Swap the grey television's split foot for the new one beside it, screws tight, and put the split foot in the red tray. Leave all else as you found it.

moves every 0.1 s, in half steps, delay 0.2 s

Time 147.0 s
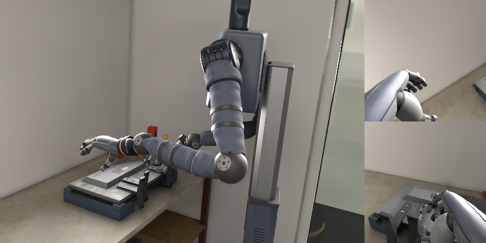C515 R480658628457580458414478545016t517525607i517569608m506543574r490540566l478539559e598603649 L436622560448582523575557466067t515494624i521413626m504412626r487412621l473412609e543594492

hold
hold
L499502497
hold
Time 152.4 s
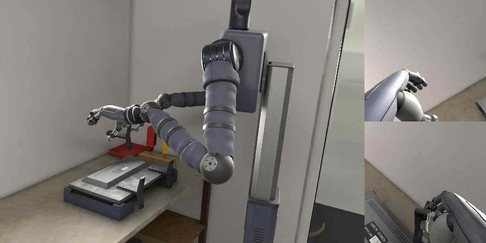C515 R447631683468593480405470511001t518534607i519555609m507545562r490542556l478542551e563585710 L439598572448582524574557466067t515494624i521413626m504412626r487412621l473412609e534596494

R461470592517490499500
R462468593517490499500
R468468595520488498500
R476466595520486498500
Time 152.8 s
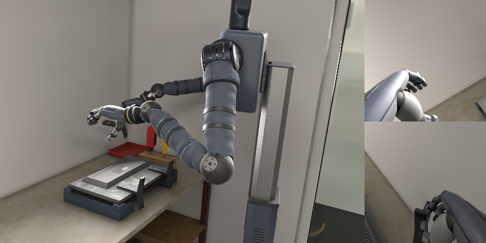C515 R439625704471595490404470499001t518534607i519555609m507545562r490542556l478542551e554570720 L439598572448582524574557466067t515494624i521413626m504412626r487412621l473412609e534596494

R487466595522484499500
R498466594523484499500
R509464594526484498500
R517464594526482498500
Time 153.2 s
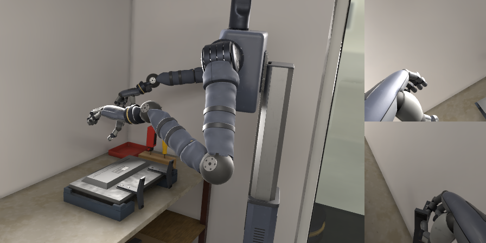C515 R434618723472596500405472487001t518534607i519555609m507545562r490542556l478542551e547562724 L439599572448582524574557466067t515494624i521413626m504412626r487412621l473412609e534596494

R524462592526482498500
R528464592526482498500
R529464590528484499500
R528466585526484498500
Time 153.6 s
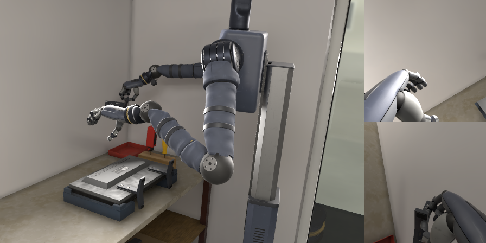C515 R436611744472595514407477470001t518534607i519555609m507545562r490542556l478542551e546559725 L439599572448582524574557466067t515494624i521413626m504412626r487412621l473412609e534596494

R524470573522486497500
R518478554518488498500
R509488528
R503496509
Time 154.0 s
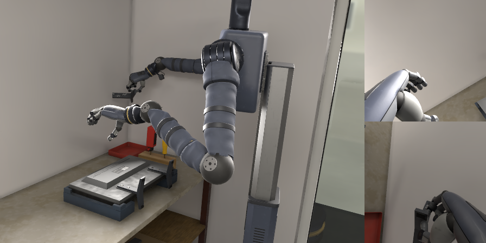C515 R443602766471591530412487454001t518534607i519555609m507545562r490542556l478542551e545555726 L439598572448582524574557466067t515494624i521413626m504412626r487412621l473412609e534596494

hold
hold
hold
hold
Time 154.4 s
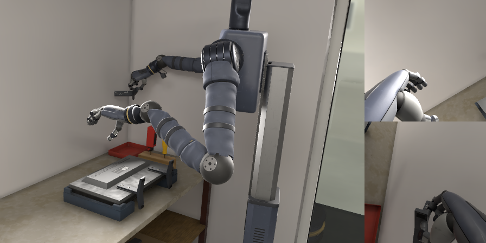C515 R444601770470590533413489451001t518534607i519555609m507545562r490542556l478542551e544554726 L439599572448582524574557466067t515494624i521413626m504412626r487412621l473412609e534596494

R500502500 L500502500
R500508500e501506503 L500508500e497506495
R501516498t501517490i504483487r500501500e501516503 L501518498e496516494
R500524500e502526501 L501526498e497526497
R500534500e500534500 L500532500e500534500
R500542500e500540500 L500542500e502540501
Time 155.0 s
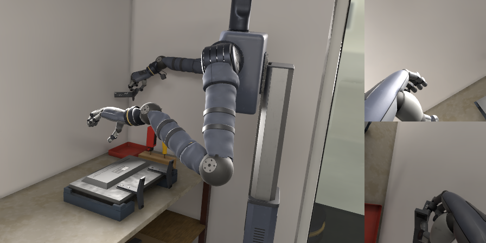C515 R444602770470590533413489452001t518534607i519555609m507545562r490542556l478542551e544556726 L439600572448582524574557466067t515494624i521413626m504412626r487412621l473412609e533598494

R500548500e500546500 L500550500e504544501
R500552500e499548497 L500552500e506544502
R501546498e501544498 L500546500e504542501
R501540498e502540501 L500540500e500540500
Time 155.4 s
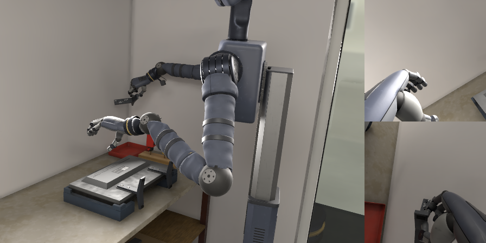C515 R444612770470590533413489452001t516534607i519555609m507545562r490543556l478542551e544565726 L439610572448582524574557466067t515494624i521413626m504412626r487412621l473412609e534606494

R500538500e500540500 L500540500e500540500
R500536500e500538500 L500538500e500540500
R500538500e500538500 L500538500e500540500
R500538500e502538501 L500538500e501540498
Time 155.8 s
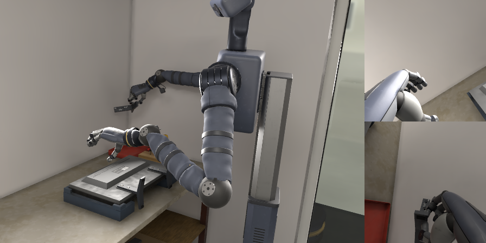C515 R444622770470590533413489452001t516534607i519555609m507545562r490543556l478542551e544574726 L439620572448582524574557466067t515494624i521413626m504412626r487412621l473412609e534615494

R500540500e500540500 L501540498e501540498
R500538500e500542500 L501540498e501540498
R501540498e500542500 L500542500e500542500
R501540498e502540501 L500540500e500542500
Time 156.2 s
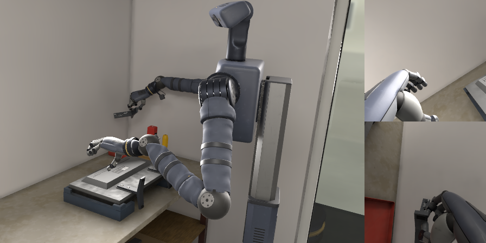C515 R444630770470590533413489452001t516534607i519555609m507545562r490543556l478542551e544583726 L439627572448582524574557466067t515494624i521413626m504412626r487412621l473412609e534624494

R502542501e500542500 L500540500e500542500
R500538500e500540500 L500538500e500540500
R500536500e500538500 L500538500e498538499
R500536500e500538500 L500538500e500538500
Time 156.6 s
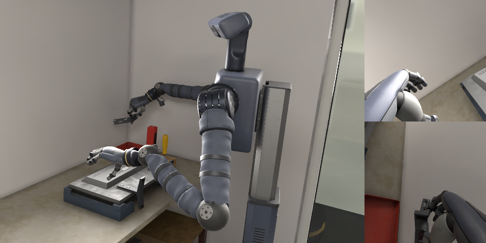C515 R444640770470590533413489452001t516534607i519555609m507545562r490543556l478542551e544592726 L439637572448582524574557466067t515494624i521413626m504412626r487412621l473412609e534633494

R500538500e500538500 L501538498e500538500
R500538500e500538500 L502538501e500540500
R500536500e502540501 L502538501e498540499
R500540500t503516491e502540501 L500540500e500540500
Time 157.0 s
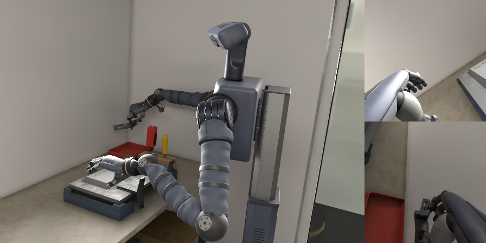C515 R444648770470590533413489451001t516534607i519555609m507545562r490543556l478542551e544600726 L439646572448582524574557466067t515494624i521413626m504412626r487412621l473412609e534642494

R500540500e500540500 L500540500e500540500
R500540500e500540500 L500540500e500540500
R501540498e502542501 L500540500e500540500
R501538498e502540501 L501538498e500540500
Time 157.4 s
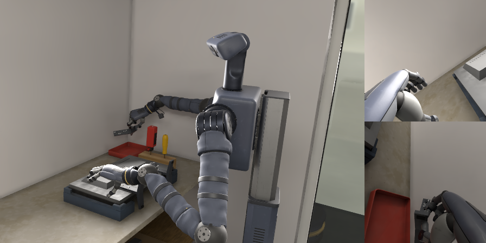C515 R444657770470590533413489452001t516534607i519555609m507545562r490543556l478542551e544609726 L439655572448582524574557466067t515494624i521413626m504412626r487412621l473412609e534651494

R500534500e502538501 L501534498e496540499
R500524500e501534503 L500526500e492536497
R500516500e502522501 L500516500e494524498
L500508500e498510499
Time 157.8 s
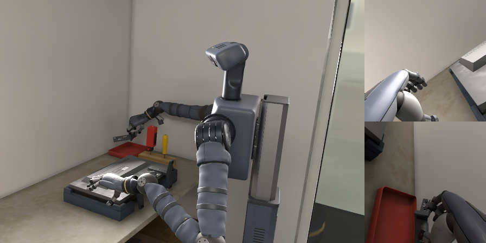C515 R444665770470590533413489452001t516534607i519555609m507545562r490543556l478542551e544618726 L439663572448582524574557466067t515494624i521413626m504412626r487412621l473412609e534659494

R502502501
hold
hold
hold
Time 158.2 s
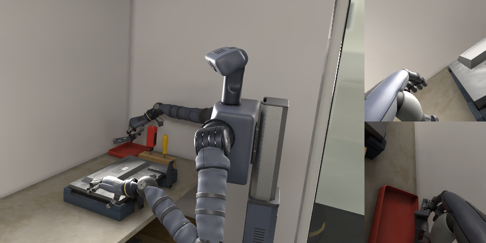C515 R444667770470590533413489451001t516534607i519555609m507545562r490543556l478542551e544621726 L439665572448582524574557466067t515494624i521413626m504412626r487412621l473412609e533663494

R496524501500504506500
R493544502498508512500
R495542503497508509500
R497528503497506508500
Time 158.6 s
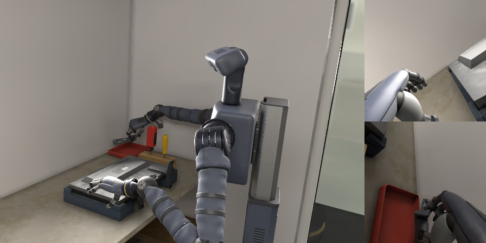C515 R443671770468589533413486453001t517534607i519555609m507545562r490543556l478542551e544622726 L439665572448582524574557466067t515494624i521413626m504412626r487412621l473412609e533663494

R496520501500504506500
R497518501501504504500 L501500498
hold
hold
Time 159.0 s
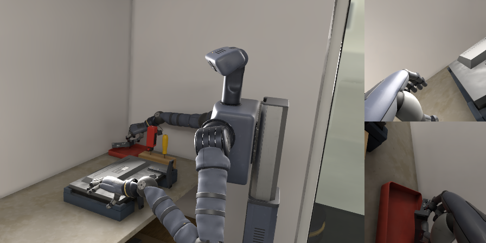C515 R442676770465588533412481457001t517534607i519555609m507545562r490543556l478542551e544626724 L439665572448582524574557466067t515494624i521413626m504412626r487412621l473412609e533663494

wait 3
R498500499
hold
R499500497t504516491
hold
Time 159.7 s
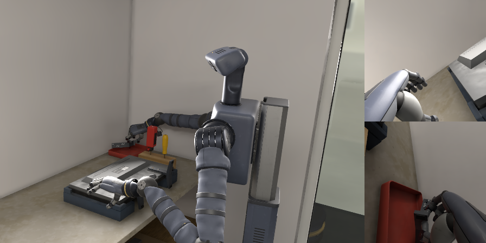C515 R442678771465587533411480458001t516534607i519555609m507545562r490543556l478542551e544627724 L439665572448582524574557466067t515494624i521413626m504412626r487412621l473412609e533662494

hold
hold
R503512492501498498500t503512494i503486490r500500499
R506526483502496494500t503509496i503488492
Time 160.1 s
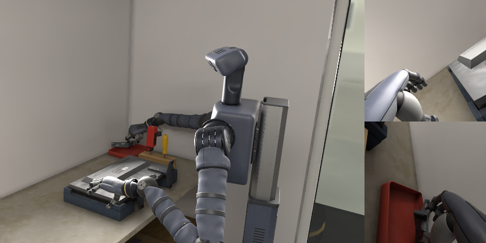C515 R442678770465587533411480458001t517534607i519555609m507545562r490543556l478542551e544627724 L439665572448582524574557466067t515494624i521413626m504412626r487412621l473412609e533662494

R508536477503496491500t502507497i502490493
R507538479505498491500t502505498i502492495
R505532485504498493500t500505498i501494496
R504526489502498494500t500504498i501495497
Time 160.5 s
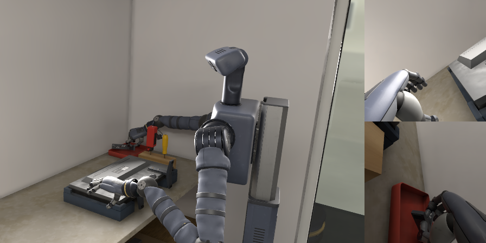C515 R443683767468588535412485456002t519533607i519555608m507545562r490543556l478542551e544629723 L439665572448582524574557466067t515494624i521413626m504412626r487412621l473412609e533663494

R502520494502500494500t499504498i501496498m500500501r500500501
R501516496m500499502l501499501
R501508498501500498500i501497498r500499502l501499502
Rt499503498i500497498m500499502
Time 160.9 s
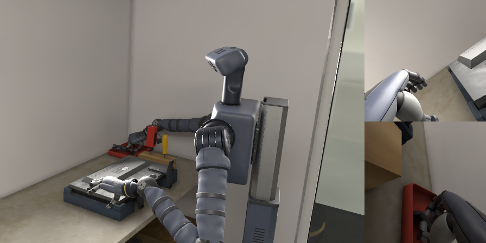C515 R444689765472589536411490455002t519533608i519554608m507545563r490543556l478542551e544630723 L439665572448582524574557466067t515494624i521413626m504412626r487412621l473412609e533663494

Rm500500502r500499502l500499502
Rm500500502
Rt499502499i500497499l500500501
Rt500501500i500499500m500500499r500500499l500501500
Rt500499500i500501500l500501499
Rt500498500i500502500
R500500500t500496500i500504500
Rt500495500i500505500
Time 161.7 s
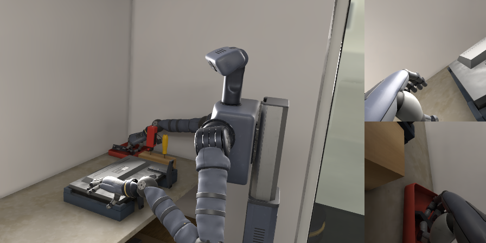C515 R444690765472589536411491455003t519532608i519556608m507544565r490542558l478541553e544630722 L439665572448582524574557466067t515494624i521413626m504412626r487412621l473412609e533663494

Rt500497499i499507500m500499504r500500503l501498503
Rt499500499m500500506r500500504l500499503
Rm500500506r500499503
Rt499502500m500500505r500500502l500500502
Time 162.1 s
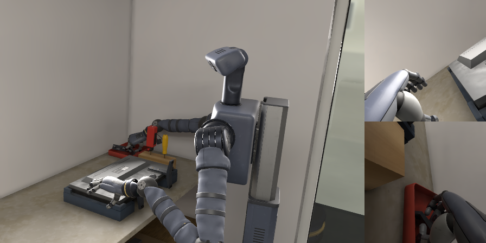C515 R444690764472589536411491455010t519527607i518563608m507543567r490541560l479540554e544630722 L439665572448582524574557466067t515494624i521413626m504412626r487412621l473412609e533663494

Rt500501500r499500503
Rl500500502
Rm500500501r500500502l500500502
R500494500r500500502
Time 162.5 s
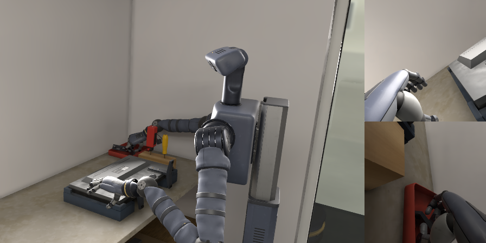C515 R444690765472589536411491455010t518529607i518564608m507543573r490541563l478540557e544630722 L439665572448582524574557466067t515494624i521413626m504412626r487412621l473412609e533663494

R501468498
R499438497r500499501l501500501
R491414503e506458519
R482406509l501499501e490456516
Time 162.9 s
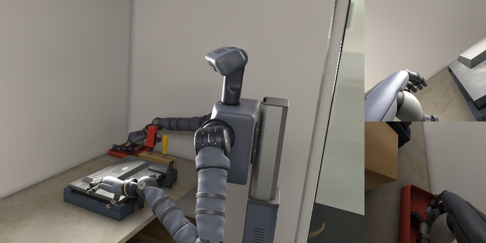C515 R444685764472589536411491455009t518529607i518564608m507543574r490541565l478540558e545629723 L439665572448582524574557466067t515494624i521413626m504412626r487412621l473412609e533663494

R480414510
R483436507
R492464506
R497488501
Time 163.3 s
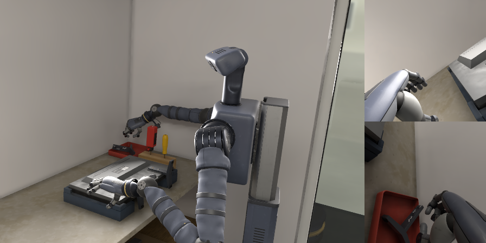C515 R440666766472589536411491455009t518529607i518564608m507543574r490540566l479539560e545621726 L439665572448582524574557466067t515494624i521413626m504412626r487412621l473412609e533662494

hold
hold
R507524498501498498500t499496500i499504500
R516548497502498494500
R524566498501500492500
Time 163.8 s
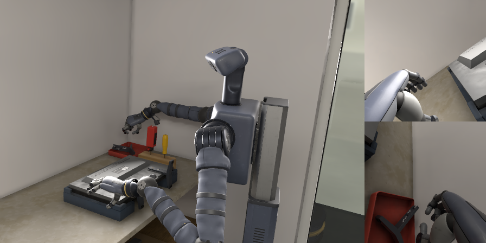C515 R440663766472589536411491455009t518529607i518564608m507543574r490540566l479539560e543619727 L439665572448582524574557466067t515494624i521413626m504412626r487412621l473412609e533662494

R525572496500500494500
R516570495499498496500
R506560496501498496500
R499544497
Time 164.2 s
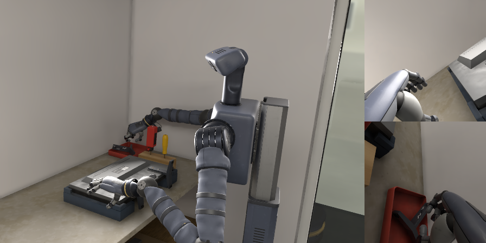C515 R444676766476590536411495454015t517525607i517568608m507543574r490540566l479539560e545623726 L439665572448582524574557466067t515494624i521413626m504412626r487412621l473412609e533662494

R496530499
R496522501
R496518499
R498510499
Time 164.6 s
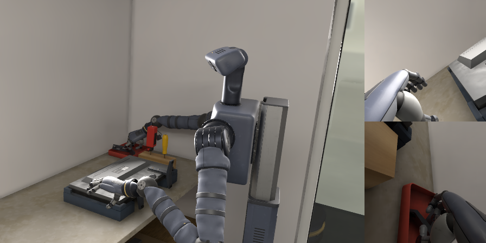C515 R445687765477590537412497453015t517525607i517568608m507543574r490540566l479539560e543628723 L439665572448582524574557466067t515494624i521413626m504412626r487412621l473412609e533662494

hold
hold
hold
hold
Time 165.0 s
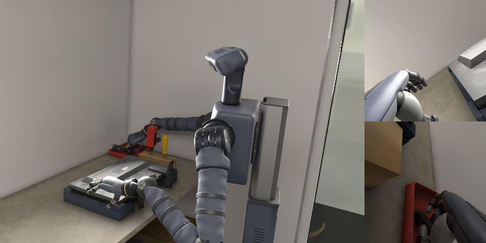C515 R444689765477590537412497453015t517525607i517568608m507543574r490540566l479539560e541629722 L439665572448582524574557466067t515494624i521413626m504412626r487412621l473412609e533662494

Rt501505500i501495500
hold
Ri501495500
Ri501495500
Rt499501500i500495500
Rt499502500i500495500
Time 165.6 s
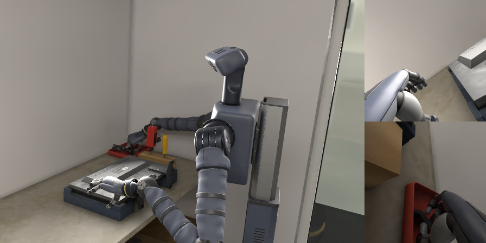C515 R444689765477590537412497453008t518530607i518563608m507543574r490540566l479539560e542629722 L439665572448582524574557466067t515494624i521413626m504412626r487412621l473412609e533662494

Rt500503500i500495500
Rt500504500i501495500
Rt501504500i501495500
Rt500501498i500498498
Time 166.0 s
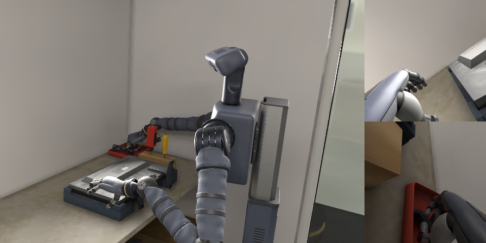C515 R444689765477590537412497453003t517532607i518557608m507543574r490540566l479539560e542629722 L439665572448582524574557466067t515494624i521413626m504412626r487412621l473412609e533662494

Rt501503497i501496497m500500498r500501498l500500498
Rt500506496i501494495m500500497r500500497
Ri501495497m500500497r500500497l501500497
Rt500506498i501493497m500500497r500500497
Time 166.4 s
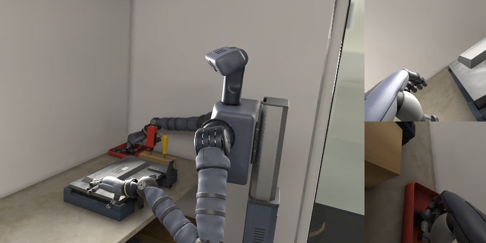C515 R444689765477590537412497453001t518534606i519556608m507543573r490540565l479539558e542629722 L439665572448582524574557466067t515494624i521413626m504412626r487412621l473412609e533662494

Rm500500497r500500497l501501497
Rt501506497m500500497r500500497
hold
R501500498500498500500m500500497r500501497l500500498
R503500497500494500500
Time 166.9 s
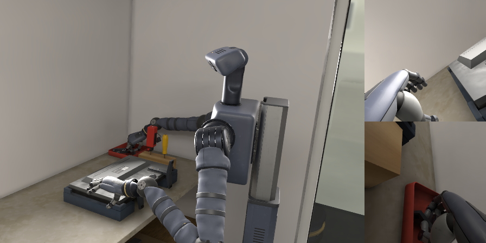C515 R444689765477590537412497453001t517534607i519555609m507544568r490540561l479540555e542629722 L439665572448582524574557466067t515494624i521413626m504412626r487412621l473412609e533662494

R505500497500492500500m500500497r500501497l500500498
R507500498500492500500
R505502497
R502502501500498500500i502493496m500501498r499501499l500501499
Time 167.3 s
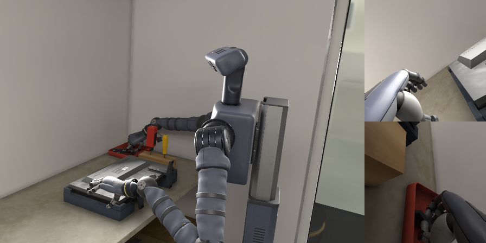C515 R445689765476590536414497449001t518534607i519556609m507544565r490541557l479540552e542629722 L439665572448582524574557466067t515494624i521413626m504412626r487412621l473412609e533662494

hold
hold
Rt500504498i500495497r500501500l500501500
Rt500501499i500498499l501500500
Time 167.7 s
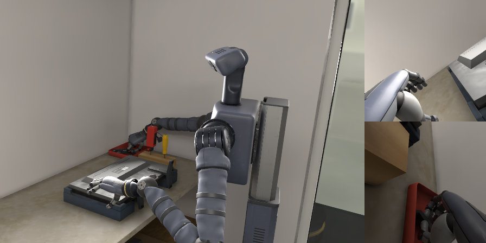C515 R445689764475590535415497448001t518534606i520556609m507545563r490542556l478541551e542629722 L439665572448582524574557466067t515494624i521413626m504412626r487412621l473412609e533662494

Rt500499500i500501500m500500501r500499500l500499500
R500500500t500497500i500502500r500499500l500499500
Rt500496501i499503500
Rt500495501i499504500
Rt500497500i499507500m500499505r500500503l501499503
Rt500499499i499506499m500500506r500499503
